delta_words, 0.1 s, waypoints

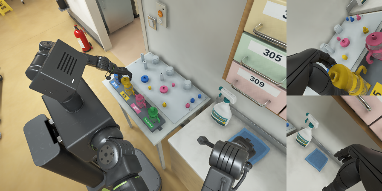R 204 620 187, 0 100 0, 80 0 60, 81, tips 13 -10 103, 18 89 104, 3 90 105, -11 90 102, -24 88 86. L -242 858 759, 0 100 0, -96 0 -29, 51, tips 13 -2 105, 20 -65 105, 5 -65 105, -9 -35 47, -18 -35 43. Base. Camera 1009, -12 80 58, 99 15 0

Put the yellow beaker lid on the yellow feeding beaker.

R near 1 tipaway 0 L right 4 down 42 away 2 tipaway 0 close 15t501479499i499511498m500511497r501501500l500500500 B500500500
